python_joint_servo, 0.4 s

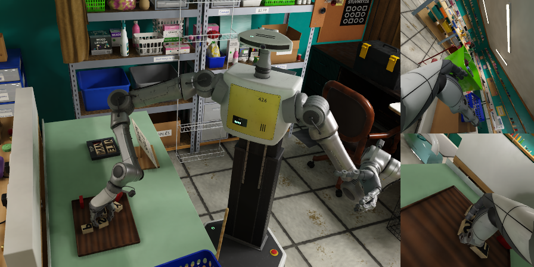R joints 45 67 -81 102 22 -60 105, 633 -415 32, 1 -1 -100, 86 -51 1, 23, tips 14 22 134, 17 76 135, 7 47 77, -11 44 69. L joints -3 36 50 128 -109 60 -88, 484 438 468, 74 -67 12, -67 -70 24, 104, tips 9 10 133, 25 -112 135, 6 -113 135, -11 -113 131. Torso joints 789. Base. Camera 1507 389 1199, -77 -35 -53, -44 90 6
right.servo_j([0.789, 1.170, -1.418, 1.780, 0.393, -1.046, 1.840])
right.gripper.move(0.023)
right.move_thumb(0.014, 0.022, 0.134)
right.move_index(0.017, 0.076, 0.135)
right.move_middle(0.007, 0.047, 0.077)
right.move_ring(-0.011, 0.044, 0.069)
left.servo_j([-0.060, 0.631, 0.868, 2.227, -1.900, 1.050, -1.533])
left.gripper.move(0.104)
left.move_thumb(0.009, 0.010, 0.133)
left.move_index(0.025, -0.112, 0.135)
left.move_middle(0.006, -0.113, 0.135)
left.move_ring(-0.011, -0.113, 0.131)
torso.move(0.789)
base.move(0.000, 0.000, 0.000)

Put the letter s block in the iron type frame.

right.servo_j([0.801, 1.187, -1.410, 1.806, 0.412, -1.061, 1.829])
right.gripper.move(0.008)
right.move_thumb(0.015, 0.036, 0.131)
right.move_index(0.018, 0.064, 0.133)
right.move_middle(0.007, 0.047, 0.072)
right.move_ring(-0.011, 0.044, 0.065)
